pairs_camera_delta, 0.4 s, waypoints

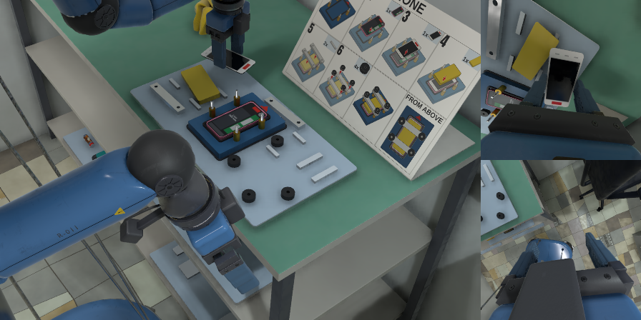R -11 129 848, 34 56 75, 37 65 -66, 94. L -27 -236 1378, -1 69 72, 60 -58 56, 53. Base. Camera 1723, 1 -70 -72

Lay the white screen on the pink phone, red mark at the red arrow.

R: position x=+0 y=+0 z=+0 | L: position x=+12 y=+61 z=-76 rotation rx=+0.1 ry=-29.3 rz=-30.3 grip=-8 | base forward=+0 left=+0 turn_left=+0.0
